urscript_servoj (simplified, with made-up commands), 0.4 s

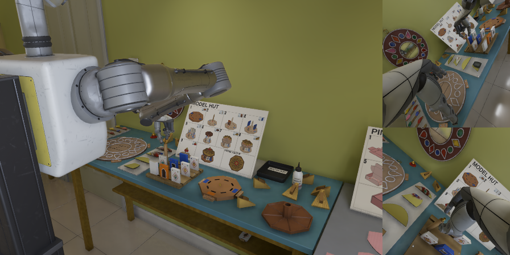R joints 83 27 -101 105 37 -74 113, 623 52 153, 2 -1 -100, 100 1 2, 18, tips 15 27 134, 17 75 135, 7 47 80, -11 43 71. L joints 99 101 -135 130 56 -14 30, 498 403 222, 0 0 -100, -82 57 -1, 104, tips 9 10 133, 25 -112 135, 6 -113 135, -11 -113 131. Torso joints 773. Base. Camera -396 -704 650, 81 48 -33, 50 -87 -3
right: servoj([1.4435, 0.4711, -1.7711, 1.8404, 0.6538, -1.2867, 1.9716])
right: rq_move(212)
right: set_thumb([0.015, 0.027, 0.134])
right: set_index([0.017, 0.075, 0.135])
right: set_middle([0.007, 0.047, 0.080])
right: set_ring([-0.011, 0.043, 0.071])
left: servoj([1.7247, 1.7574, -2.3502, 2.2647, 0.9773, -0.2397, 0.5279])
left: rq_move(0)
left: set_thumb([0.009, 0.010, 0.133])
left: set_index([0.025, -0.112, 0.135])
left: set_middle([0.006, -0.113, 0.135])
left: set_ring([-0.011, -0.113, 0.131])
set_torso([0.773])
set_base([0.000, 0.000, 0.0000])

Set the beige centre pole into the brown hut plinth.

right: servoj([1.4029, 0.4435, -1.8062, 1.7927, 0.6059, -1.2591, 1.9911])
right: rq_move(210)
right: set_thumb([0.015, 0.026, 0.135])
right: set_index([0.017, 0.075, 0.136])
right: set_middle([0.006, 0.048, 0.080])
right: set_ring([-0.011, 0.044, 0.072])
left: servoj([1.7221, 1.7570, -2.3490, 2.2645, 0.9734, -0.2392, 0.5311])
set_base([0.000, 0.000, -0.0001])
